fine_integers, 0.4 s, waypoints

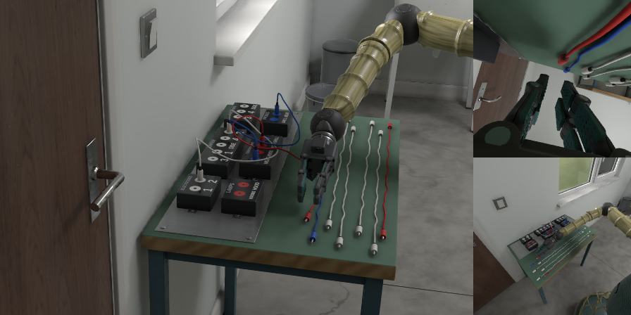R 757 69 66, 20 93 -31, -98 21 0, 23. Camera 845 1581 802, 5 -91 -40, -100 -6 2
75728,6922,6570,-12514,15541,9108,2310

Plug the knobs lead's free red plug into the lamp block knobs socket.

75698,6954,4205,-12453,15554,8954,1968
